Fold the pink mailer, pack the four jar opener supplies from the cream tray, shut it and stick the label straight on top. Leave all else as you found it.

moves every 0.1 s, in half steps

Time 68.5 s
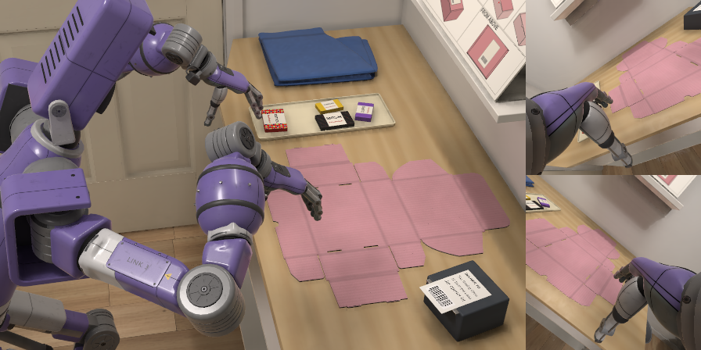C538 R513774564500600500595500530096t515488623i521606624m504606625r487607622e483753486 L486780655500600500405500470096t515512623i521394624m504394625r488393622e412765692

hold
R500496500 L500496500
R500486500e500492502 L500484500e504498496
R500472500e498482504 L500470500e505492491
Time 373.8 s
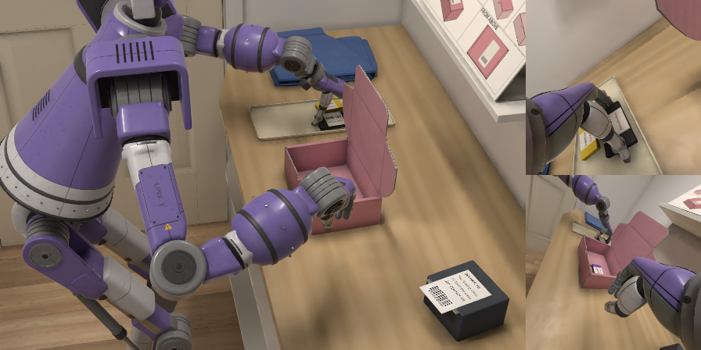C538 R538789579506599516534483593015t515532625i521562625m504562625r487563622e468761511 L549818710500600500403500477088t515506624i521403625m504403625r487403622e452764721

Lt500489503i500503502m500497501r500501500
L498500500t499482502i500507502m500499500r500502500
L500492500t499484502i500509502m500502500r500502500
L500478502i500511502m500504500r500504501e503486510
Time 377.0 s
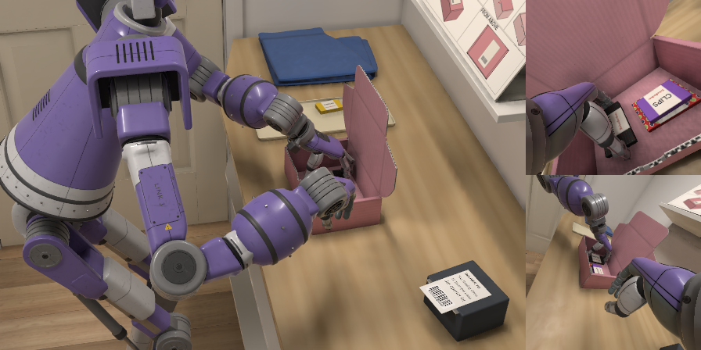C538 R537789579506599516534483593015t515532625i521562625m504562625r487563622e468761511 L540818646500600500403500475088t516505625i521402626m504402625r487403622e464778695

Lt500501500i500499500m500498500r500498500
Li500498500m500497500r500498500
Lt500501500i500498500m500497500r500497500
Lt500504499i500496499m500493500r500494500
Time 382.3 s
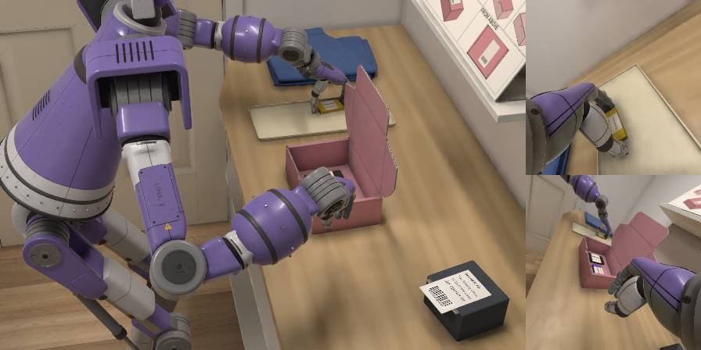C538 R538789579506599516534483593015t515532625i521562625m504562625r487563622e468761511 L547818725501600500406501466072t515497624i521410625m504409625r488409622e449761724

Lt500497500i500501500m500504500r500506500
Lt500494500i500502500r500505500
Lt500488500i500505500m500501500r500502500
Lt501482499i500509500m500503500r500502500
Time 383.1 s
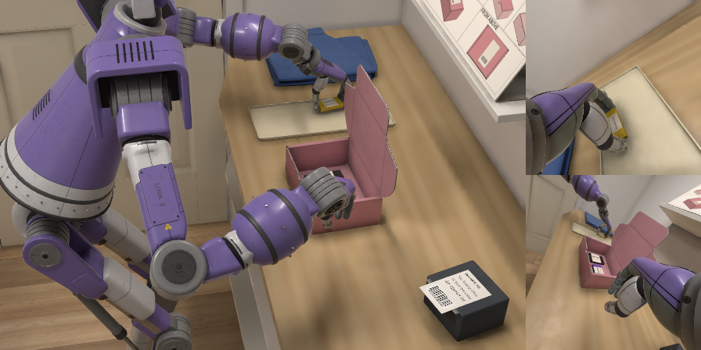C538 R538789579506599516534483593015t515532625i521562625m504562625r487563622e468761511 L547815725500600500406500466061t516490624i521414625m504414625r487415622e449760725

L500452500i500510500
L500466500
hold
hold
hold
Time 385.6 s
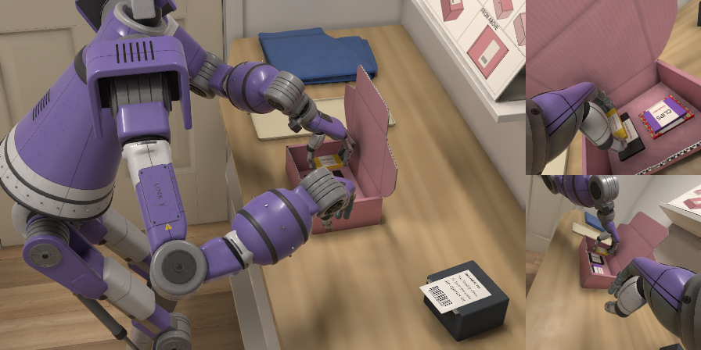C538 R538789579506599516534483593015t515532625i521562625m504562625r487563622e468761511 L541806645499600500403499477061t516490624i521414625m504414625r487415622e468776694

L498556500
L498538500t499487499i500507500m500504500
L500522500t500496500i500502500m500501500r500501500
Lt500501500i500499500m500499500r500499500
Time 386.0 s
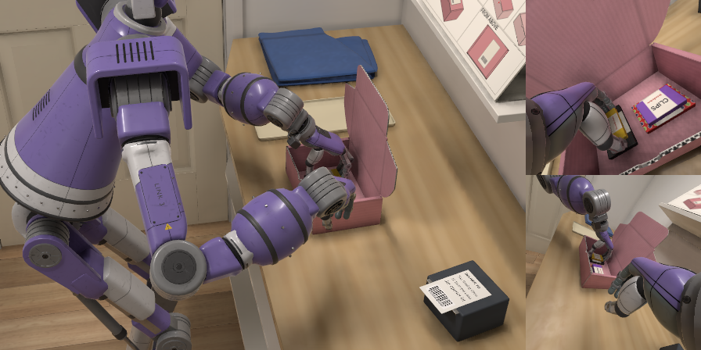C538 R538789579506599516534483593015t515532625i521562625m504562625r487563622e468761511 L540815645500600500403500477062t515491624i521414625m504414625r487415622e464778694

Lt500501500i500499500m500499500r500498500
Lt500501500i500498500m500498500r500498500
Lt500502500i500498500m500497500r500497500
Lt500506500i500495500m500494500r500494500
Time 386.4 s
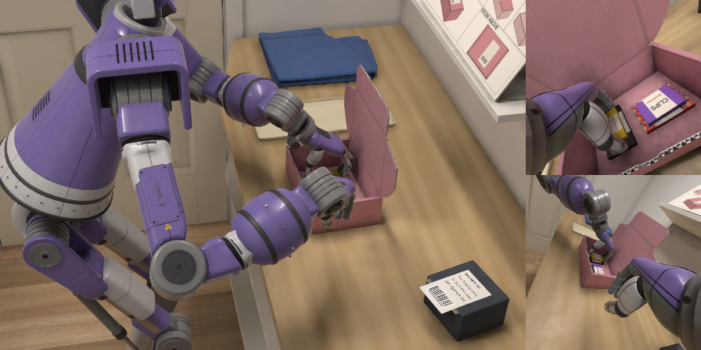C538 R538789579506599516534483593015t515532625i521562625m504562625r487563622e468761511 L540815645500600500403500477066t516493624i521412625m504412625r487412622e464778694

Lt500508500i500494500m500490500r500493500
Lm500491500
Lm500494500
Lm500501500
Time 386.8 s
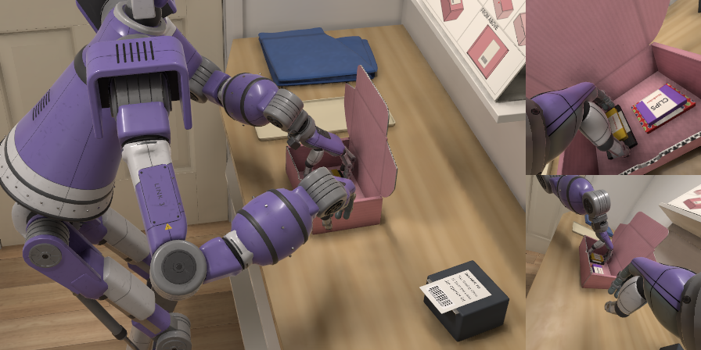C538 R538789579506599516534483593015t515532625i521562625m504562625r487563622e468761511 L540815645500600500403500477081t515500625i521406625m504403625r487406622e464778694

Lm500503500
Lm500503500
hold
hold
R525502503514506502500 L500500500504500500500t500505500i500494500m500495500r500494500
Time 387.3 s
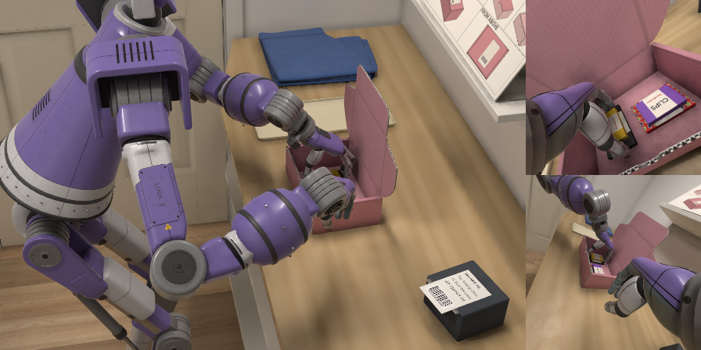C538 R538789579506599516534483593015t515532625i521562625m504562625r487563622e468761511 L540815645500600500403500477081t515501624i521406625m504405625r487405622e464778694

R549504505529512505500 Lt500511499i500492500m500489501r500489500
R559504505535514506500 L500500498504500502500i500493500r500490500
R559506507537514506500 L500500498506500501500i500495499m500495500
R557506508537514506500 L500500498506500501500
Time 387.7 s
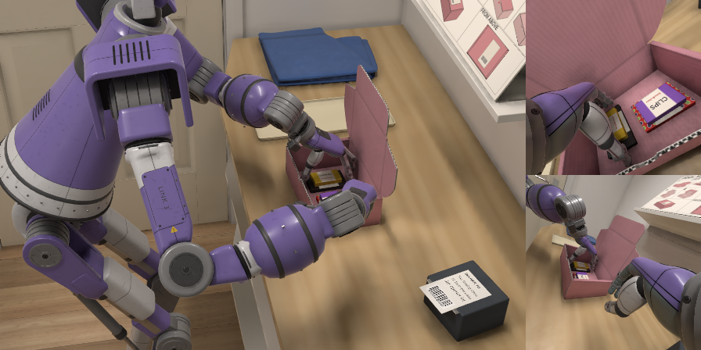C538 R549790581504592539543463582015t515532625i521562625m504562625r487563622e471767518 L540815645499600503403500477096t515512623i521397625m504395626r487394622e465778693

R555506506535514504500 L500500498504500502500
R557506506535514504500 L500500498504500502500e508496501
R559506507535514506500
R560506511533512506500 L500508500
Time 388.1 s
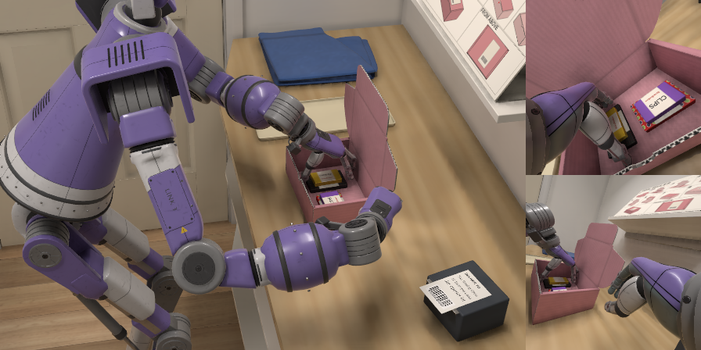C538 R561790583505579561552446566015t515532625i521562625m504562625r487563622e476773528 L540815645498600507403500476096t515512623i521395624m504394625r487394622e467778692

R560506517529512505500 L500514500
R561504527518508502500 L498518500
R559502540508504501500 L500516500
R538500554 L500518500
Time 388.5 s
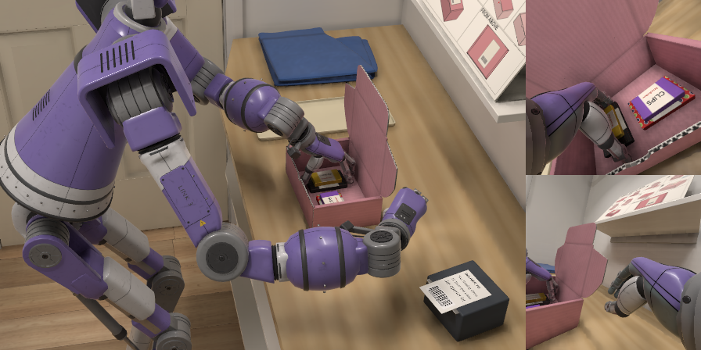C538 R574791590506569572557438554015t515532625i521562625m504562625r487563622e487774539 L540818645499600506403500476096t515512623i521395624m504395625r487394622e466778692

R511500557 L500518500
R486500550 L498518500m501498500
R472500535500502498500
R461504512499500492500 Lm501497501
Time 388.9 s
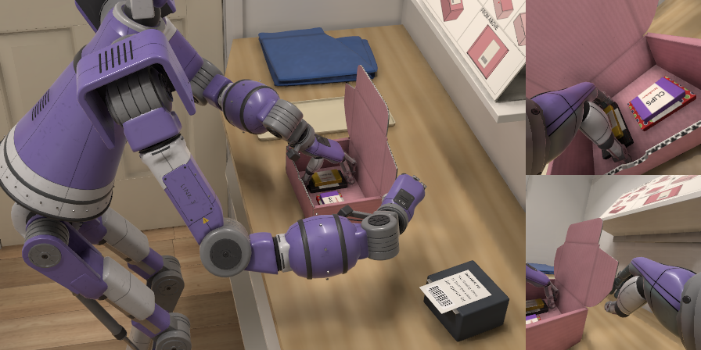C538 R572791600507569572557438554015t515532625i521562625m504562625r487563622e485776542 L541819645501600507403502476096t515513623i521395624m503396624r487394622e465778692

R455504495500496486500
R453506493502492480500i501500500
R456508501503488473500 Lt500499501m502496502
R461508510505486469500
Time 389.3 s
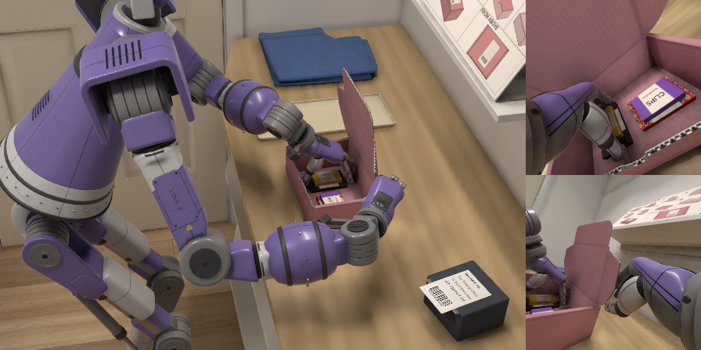C538 R564791599513568573548431555016t515532625i521563626m504562625r487563622e476780541 L541818645501600507403502476096t515513623i521395624m503396625r487394622e465778692

R468506520507484469500 Lm502495501
R477506527507480469500
R482504532507478471500 Lm503494500
R480502535504478479500
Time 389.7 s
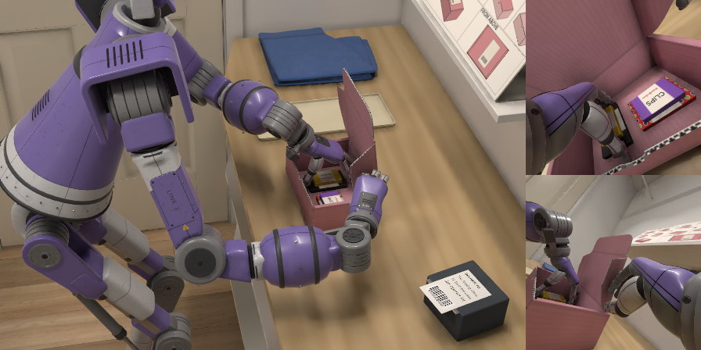C538 R558792604519559578520420556015t515532625i521561625m504562625r487563622e475783546 L540818645501600507403503476096t515512623i521395624m503396626r487394622e465779692

R476500537503478488500 Lm503493500
R476498539501480494500 Lt501499501
R483498542500484498500
R497498547500490502500 Lt501500500m503493500
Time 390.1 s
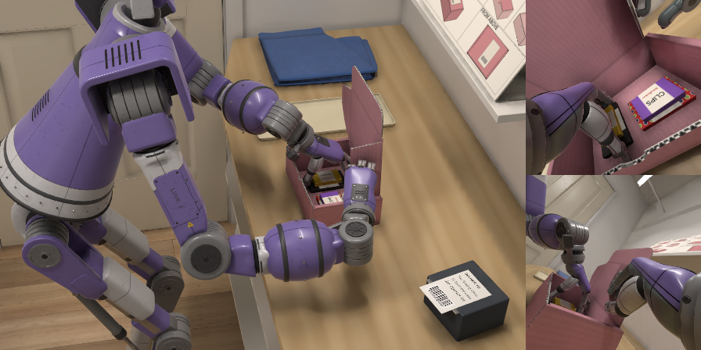C538 R553792611513557581508418557014t515532625i521561625m504560625r487563622e477783549 L540818645501600507403503476096t515511623i521395624m504395626r487394622e465779692

R512496549500494502500m500502501
R524498550
R529496539r500503501
R506500501 Lm501496500
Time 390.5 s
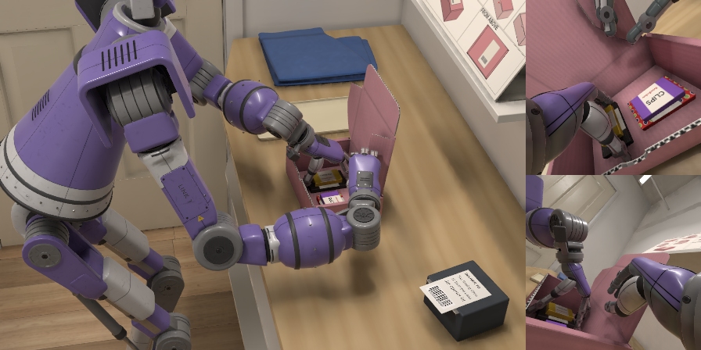C538 R555791621509557582506418557015t515532625i521562625m504562626r487560621e482782555 L540818645501600507403503476096t515511623i521395624m505392625r487394622e465779692

R478502464496502500500r500504501 Lm501497500
R458496448490502501500 Lm500498500
R452486451486502502500 Lt500501499m500499500
R451480457480504504500 Lt500503499
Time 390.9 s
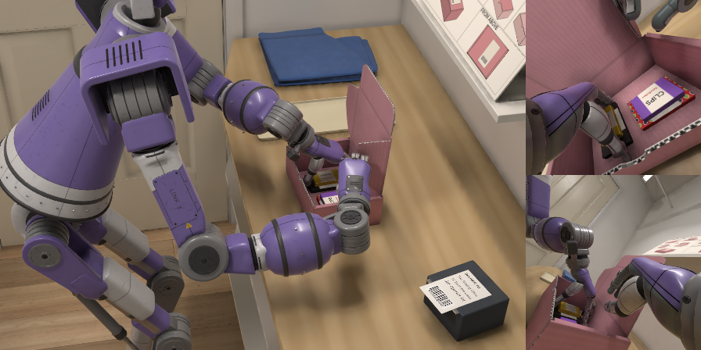C538 R548789613510562577507422562015t515532625i521562625m504562626r488564622e474783546 L541819645501600507403502476096t515511623i521395624m505391625r487394622e465779692

R454478463476508505500r500499500 Lt500504498m501500500
R456476465476512505500 Lt500504498m500501501
R460478468478512504500e457480440
R474486481486508504500e473484459 Lt501501499m500502501
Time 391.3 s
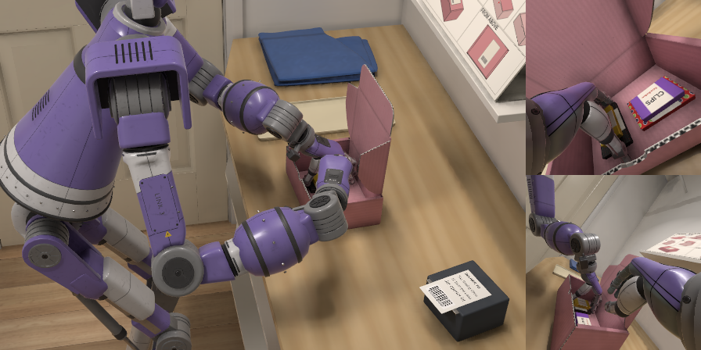C538 R538785604513575564515434574015t515532625i521562625m504562626r488563622e463780533 L541819645501600507403503476096t515515621i521395624m504391625r487394622e465779692

hold
R502502502500500500500 Lm500503501
Lt500501500m500504502
R502500500
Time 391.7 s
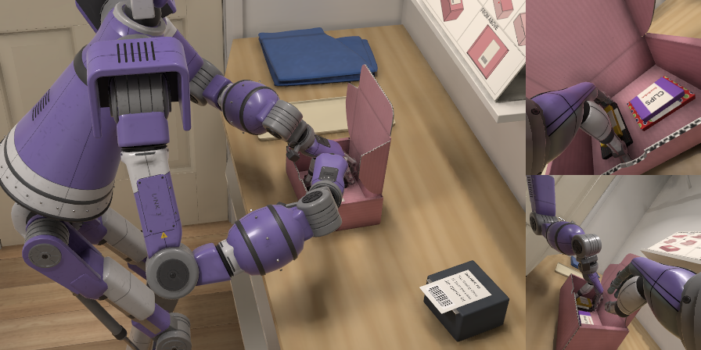C538 R537785604514577563516436575015t515532625i521562625m504562626r488563622e462779531 L541819645501600507403503477096t515515620i521395624m504391624r487394622e465779692

Lm500505502e486514481
Le467528459
Lm500505501e460534446
Lt500497502e461532440
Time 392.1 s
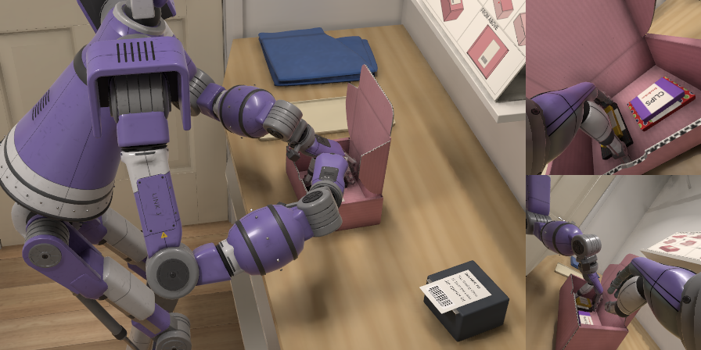C538 R537784604514577563516436575015t515532625i521562625m504562626r488563622e462779531 L541819645501600507403503477096t515516621i521395624m504392625r487394622e460783685

Lt500496503m500506502e463528436
Le469520443
Lt501495502m501507502
Lt501495502m501508502
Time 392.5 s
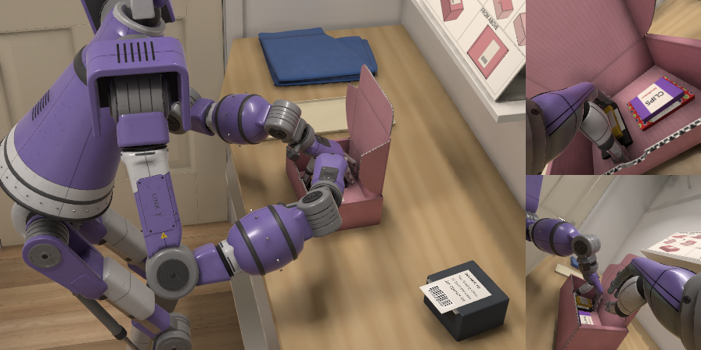C538 R537784604514577563516436575015t515532625i521562625m504562626r488563622e462779531 L541819645501600507403503477096t515515622i521395624m504391625r487394622e454787675

Lt501494502
Lm500509502
Lt500494502
L496500502t500494502m500510502e509496507
L496472502t501493502e525488525
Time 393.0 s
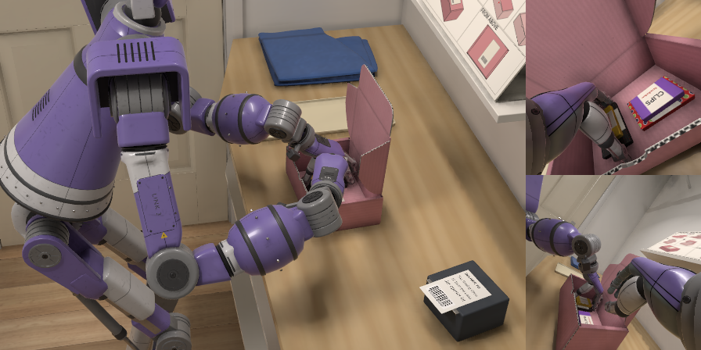C538 R537784604514577563516436575015t515532625i521562625m504562626r488563622e462779531 L540818645500600507403502477096t515512623i521395624m504394626r487394622e454787675

L496442500m500508501e543478541
L492420499t500502499m500497499e552470546
R498502504496508502500t500495500i500505500m500505500r500505500 L488414499500502500500t499504499m500494499e544474535
R498506514489520509500t500489500i500511500m500511500r500510500 L484422504500506498500m500494499
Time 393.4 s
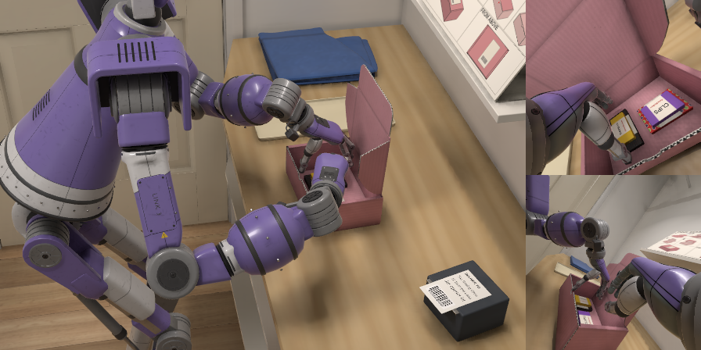C538 R537785604515577562518437575018t515531625i521563625m504563626r488564622e462779531 L539804645500600507403501477096t515510624i521395624m504397626r487394622e463782684

R498506516489522509500t500485500i500515500m500515500r500514500 L487440506500506498500t500502500e523482526
R499500510t500483500i500517500m500517500r500516500 L492470503e531468545
Rt500482500i499517500m500517500r500517500 Le539456556
Ri499512500m500512500r500513500 Le541450558
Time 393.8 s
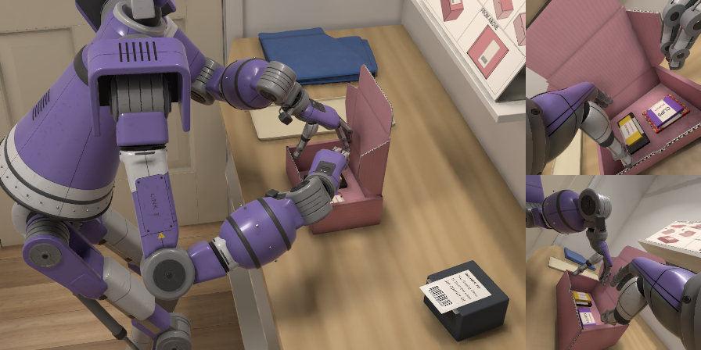C538 R537785606517581556528441576059t515510625i521584626m504584626r487584622e460779531 L537795645501600507402503480096t515512623i521395624m504395625r487394622e469776692

Le540446554
Ri500502500 Le540444548
Le539440544
Le539438538
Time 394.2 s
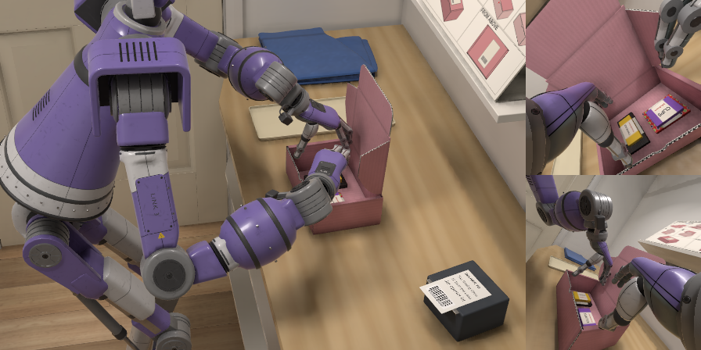C538 R537785606517581556528441576072t515503625i521590625m504590626r487591622e460779531 L537796645501600507402502479096t515512623i521395624m504395625r487394622e477764703

Lt500497501i500501500m500501500e536436534
R499504506494510505500 L495496511498510496500t500492501i500506501m500506500r500506500e511450541
R498506516487522512500 L489488525495520491500t500487501i500511501m500512500r500511500e477466559
R497506523483528512500 L482490534494528487500t500488500i500508499m500512500r500511500e451478568
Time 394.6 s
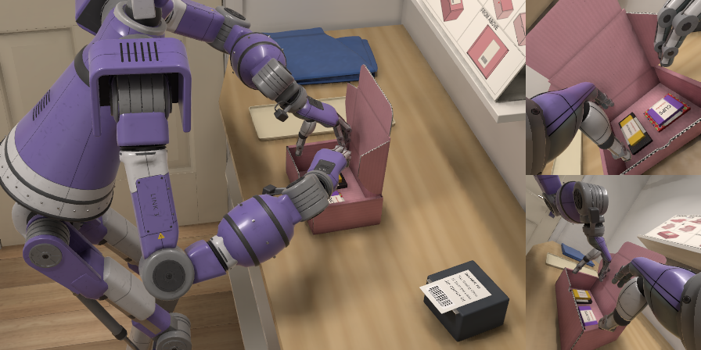C538 R537786607518584551536446576072t515503625i521590626m504590626r487591622e460779531 L536795648505600505401505486086t515503625i521403627m504401625r487400622e480754712

R499504524483532512500 L482492538494532485500t500489500i500505499m500512500r500511500
R501506524483532514500 L482496538494532485500t499489500i500507499m500512500r500511500
R501506524483532514500 L482496538494532483500t500487500i500511500m500512500r500511500
R500506522483532512500e501528562 L480498540494532483500t500489500i500510500m500512500r500511500
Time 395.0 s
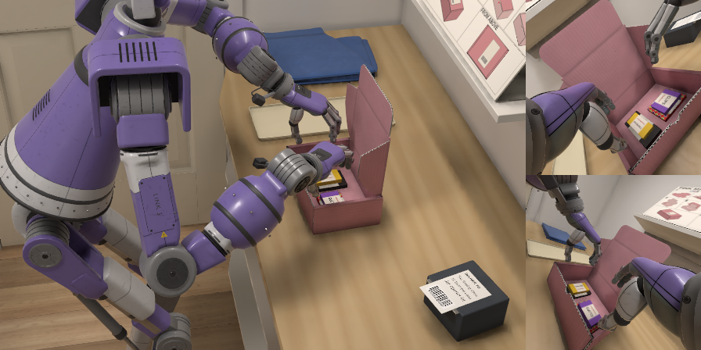C538 R537788612519591536558460571072t515503625i521590626m504590626r487591622e460783538 L533793656517598499402518509057t515488625i521415626m504417625r487415622e465748727

R500506522483532512500 L480498540492532483500t500490500i500511500m500512500r500512500
R501506524483532512500 L482496540492532483500t500491500i500512500m500512500r500512500
R501506524483530512500 L484496538494532483500t500491500i500512500m500512500r500513500
R500506522483530512500 L486496540492530483500t500490500i500512500m500506500r500511500
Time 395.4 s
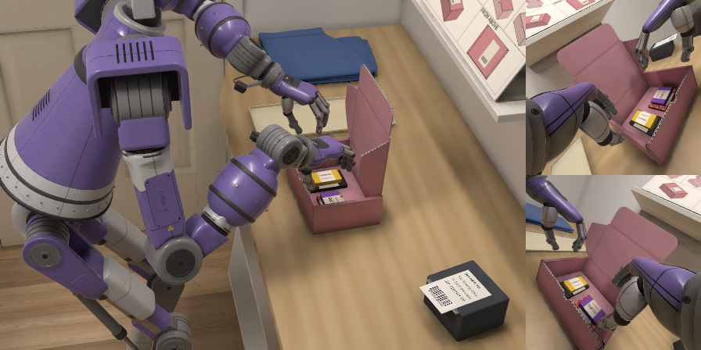C538 R537789616518596522575472560072t515503625i521590626m504590626r487591622e461788552 L529792663527596490409529528033t515477625i521427626m504431626r487428622e450739737

R500508522481532514500e534502549 L489498542490528485500t500496500i500506500m500505500r500506500
R501508524481532514500e550494529 L499498544486522485500t500496500i500505500r500503500
R502508522483530512500e559488521 L514500549481518488500t500495498i500504499m500503499
R504510522483530512500e557486526 L526500555471510491500t500499500i500502500m500501500
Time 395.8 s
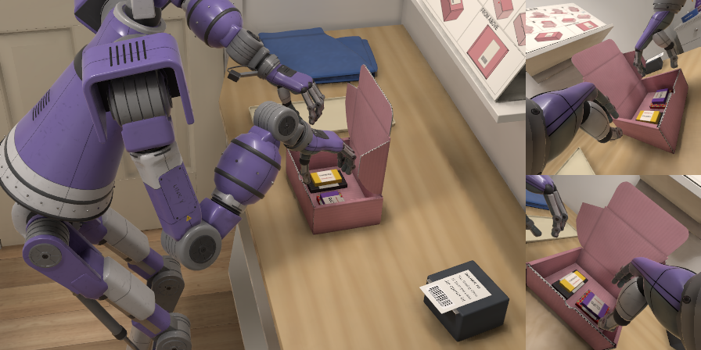C538 R537791620510599505590489541072t515503625i521590626m504590626r487591622e470788560 L529792673535590474420543542016t515469624i521438626m504438625r487437622e440732741

R504512522483530514500e554486532 L537498560465504494500t500499500
R508526521487524512500e546484519 L539500562463502496500t500501501i500499500
R516544516491516507500e530488503 L543500560463502496500
R523562509e509496495 L547500555465500496500
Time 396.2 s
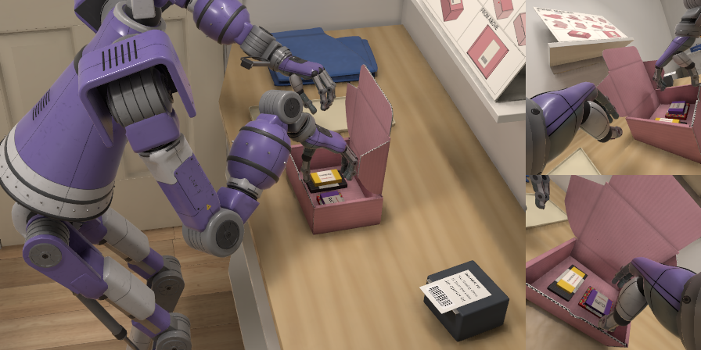C538 R538795624503600494597499526072t515503625i521590626m504590626r487591622e480784564 L536791684538580454423555533016t515469625i521438625m504438626r487437622e440735740

R525574507e493504493 L552500548469500495500
R521576506500500500500e485506492 L560500529479500496500
R512568503 L569500506490500497500
R504554500 L560500477
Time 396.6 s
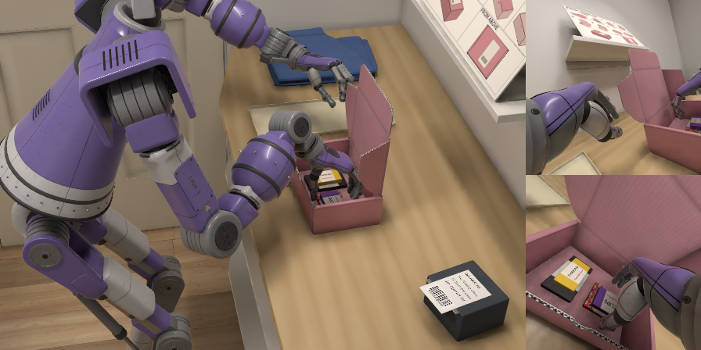C538 R543812626501600493597500524072t515503625i521590626m504590626r487591622e478785563 L550791691539569439425562522016t515469625i521438625m504438626r487437622e450741736

R500544498 L539500455
R498532500 L512500448
R498526500 L493500455
R498522500 L474502469502500496500
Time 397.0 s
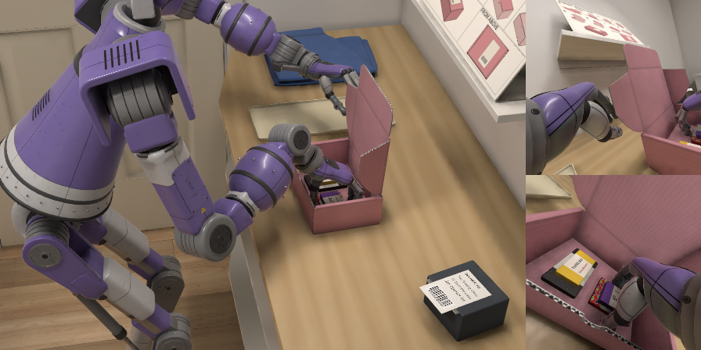C538 R543818626503600494597499524072t514503624i520589625m504590626r487591622e476786562 L554791682540569439425562521016t515469625i521438625m504438626r487437622e454743734

L460504482505502489500
Ri501502500 L456506485508506483500
Rt502501500i502503500m500501500 L460508480509510477500
Rm500501499 L469508475509514473500i500501500e473530491
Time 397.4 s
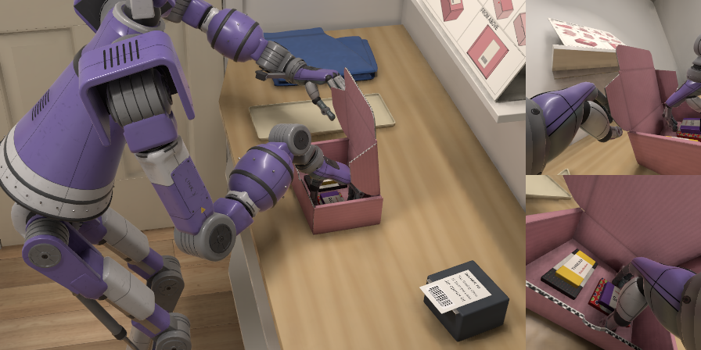C538 R543818626503600494597499523072t514502624i520589625m504590626r487591622e476786563 L546791678545567441433569528017t515469625i521437625m504438626r487437622e446747734

Rt502502500 L476508466509516469500
Rt503502500i502504500 L488506463509518469500i501501500
Ri503504500 L495504460509522471500
Rt503502501m500500501 L499502458505522477500
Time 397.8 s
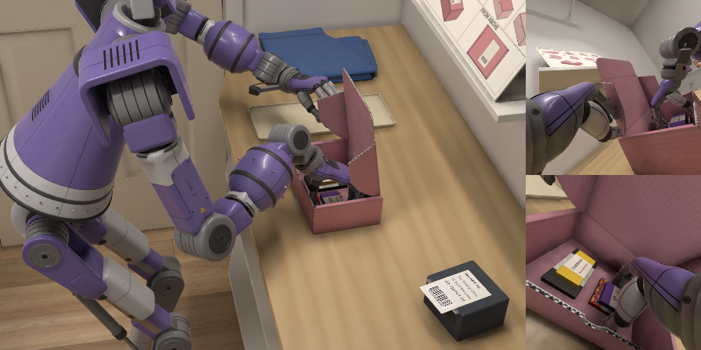C538 R543818626503600494597499523073t514502624i520589625m504591625r487591622e475786562 L542792672552561440452579538016t515469625i521439625m504438626r487437622e445753731

Rt503503501i503504500 L497500456502522486500
Rt503503501 L497498452501520492500
Ri502504500 L499496452502518496500i500497501
L513496454500512500500m500499500
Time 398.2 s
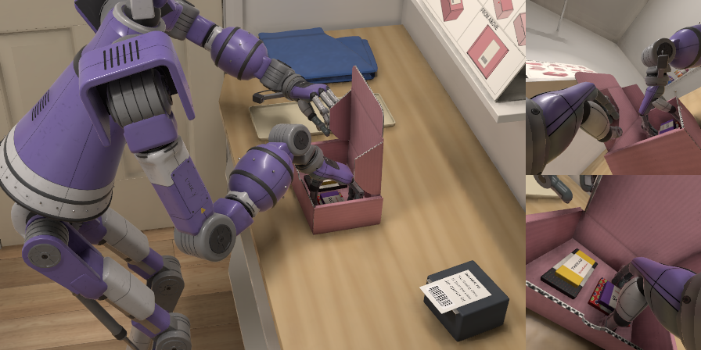C538 R543818626502600494597499523073t514503624i521590625m504591626r487591622e476786562 L541792661548557433467582547015t515469625i521438625m504440625r487437622e450755729

Ri502504500m500499500 L530496460500506500500m500497500
Rt504503501i502504500 L543498467
L549496474r500496501
Ri502504500 L519498494500502502500m500501500
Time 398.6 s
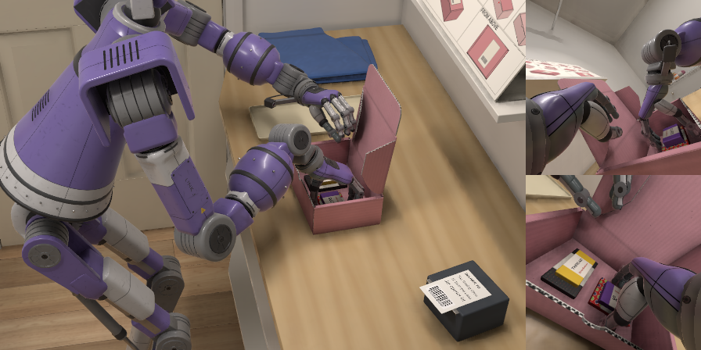C538 R543818626502600494597499523073t514503625i521590625m504590625r487591622e476786563 L548791654546557432469582547017t515469625i521437626m504437625r488440621e458757724

Rt504503500 L472502517m500501500r500496501
Rt503502500i501504500 L441500529506500503500r500497500
Rt501504500i500499500m500499499 L432492524511498507500
Rt501509500i499495500m500497499 L435482515515496512500
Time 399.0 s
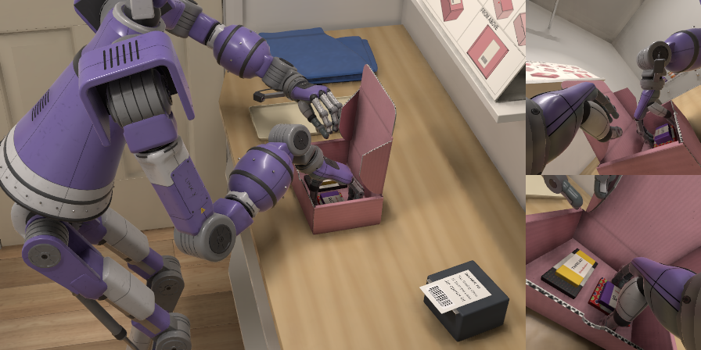C538 R543818626502600494597499524072t514503624i521590625m504590625r487591622e476786562 L538790658545561434466579551017t515469625i521437626m504438625r488436621e450753730

Rt501507501i500496500m500499500 L439478511518492514500r499500500
Rt501506501i500497501 L441476511520488516500r500501500
Rt502505501i500498501 L443476511520486516500r500502500
Rt502504500m500501500 L461482508513490511500
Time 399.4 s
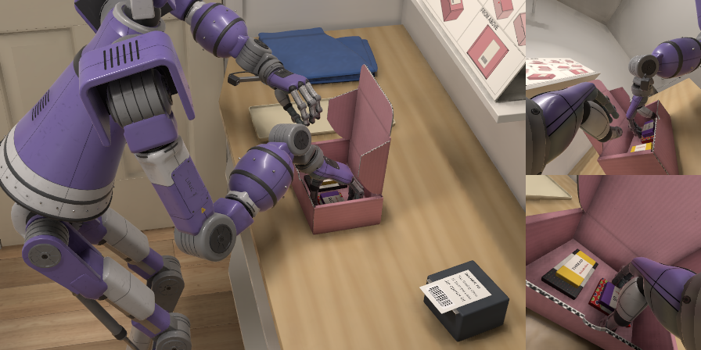C538 R543818626502600494597499524072t513503624i520590625m504589625r487591622e476786563 L527786661542573446455569557017t515469625i521437626m504438625r487436621e439739739

Ri501499500 L484494504507496505500
L500500500
hold
Rt502503501
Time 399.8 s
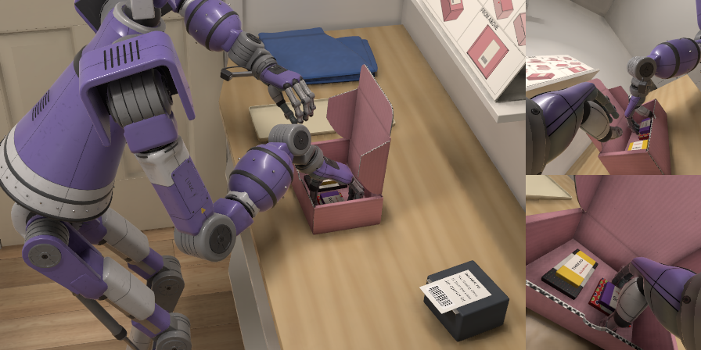C538 R543818626503600494597499524072t513502624i520590625m504589625r487591622e476786562 L523784661541577451451564559017t515469625i521437626m504438625r488437621e437736740

hold
L504502502
Ri501500500 L506502501
Rt502502500
hold
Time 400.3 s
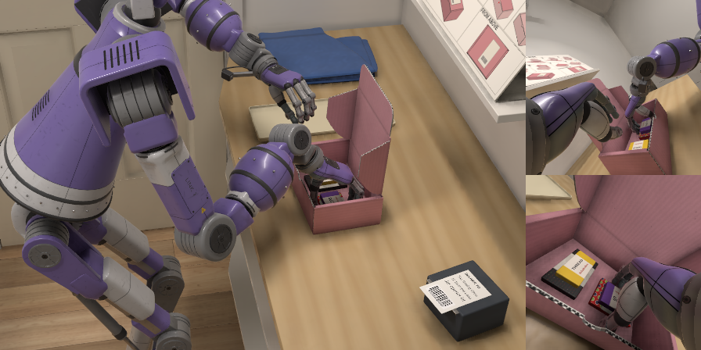C538 R543818626502600494597499524073t513502624i521590625m504589625r487591622e476786563 L523785662541577451451564559017t515469625i521437626m504438625r488437621e437736740

hold
hold
R496492496
R496460496 L506494497498500500500t500496499i500504499m500502500r500503500
R498426498t501500500m500501500 L521464488493496495500t500494499i500506499m500505500r500505500
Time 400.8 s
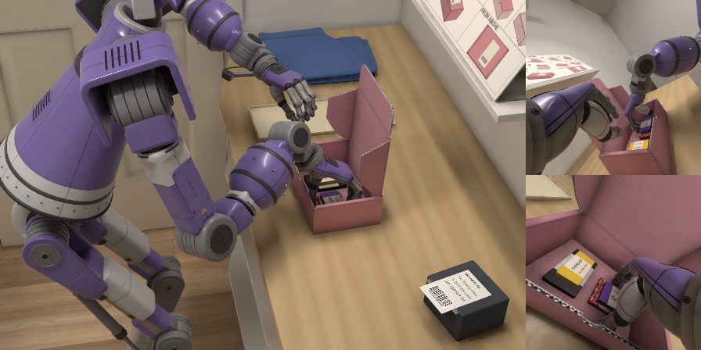C538 R542816625502600493597500524071t515504624i521590625m504590625r487591622e476786563 L524785662541577451451564559016t515469625i521437626m504438625r488437621e438736740

R492410499e527488507 L537434474491494489500t500495500i500506500r500505500
R481414492504498502500e522490498 L547420467488492487500t500497499i500501500m500501500
R474426485513496505500t500504500i500496500m500497500r500498500 L550416466486490487500t501485495i499507497m500503498
R463446474521492508500t500506500i500494500m500495500r500496500 L549416468486490487500t500497499i500502499m500501500
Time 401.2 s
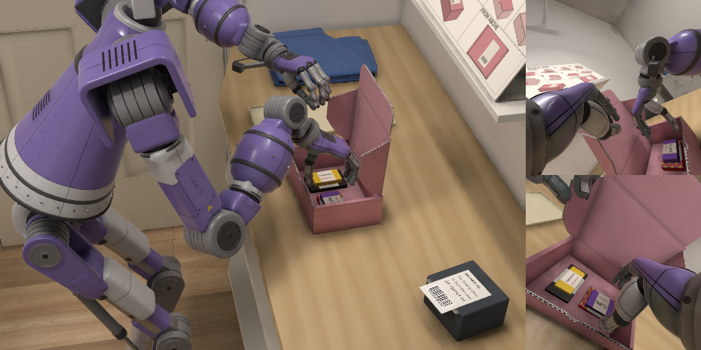C538 R539797624501600498597500525070t515504624i521589625m504590625r487591622e480784562 L533768655550568447453573550001t515460623i521444624m504443625r487443621e442739738

R456466465527488509500t500506500i500494500m500495500r500496500 L549416468486490487500t501492497i500506498m500503499
R464482450531490511500t500505500i500496500m500495500r500496500 L549418466486490487500t501493497i500506498m500503499
R479490438536492512500t500505500i500497500m500499500r500495500 L550420466488492487500t502486494i499509497m500504498
R502496427536496512500t500513500i499493500m500497500 L552430466489492489500t501493498i499505499m500501500
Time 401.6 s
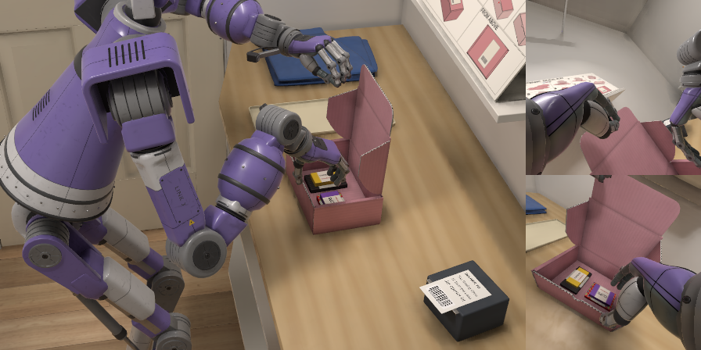C538 R531791615493598520595500532057t516511624i521582625m504584625r488585622e470785549 L544750648559559445458581540000t515455621i521446624m504446623r488443621e452743735

R519502423534502512500t499500500i499500500m500499500 L557442467491494491500t500503501i500501500m500498501
R538512441527512511500i500502500 L561460467495496494500t500509503i501497501m500497502
R549520468521520510500 L564474464498498496500
R547528493515522508500 L568484464498498498500t500504502i500498501
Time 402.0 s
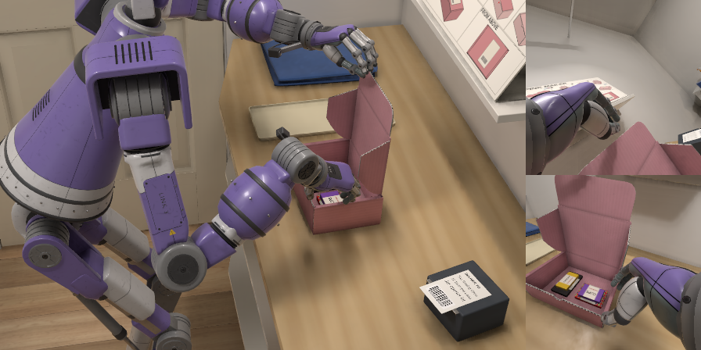C538 R538793603488590541597501525055t515512624i521582625m504583625r488583622e464784542 L557740641563553444460585535003t515462624i521444625m504444625r488443621e466744729

R537532506509520505500 L567488468
R519530510504512502500 L551498474
R505528509 L536508482
R499524506 L519518492
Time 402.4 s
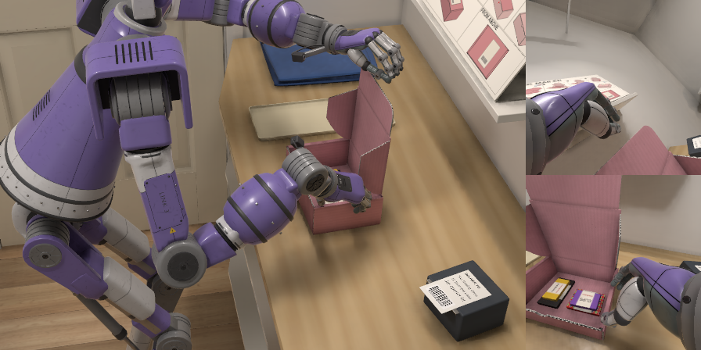C538 R543798605490588546599503516056t515512624i521582625m504583625r488583622e463786546 L568739635564553444460585535004t515463625i521443626m504444625r488443621e476744722

R498520504 L508524497
R498520502 L500520500
R496520504
Rt498501501
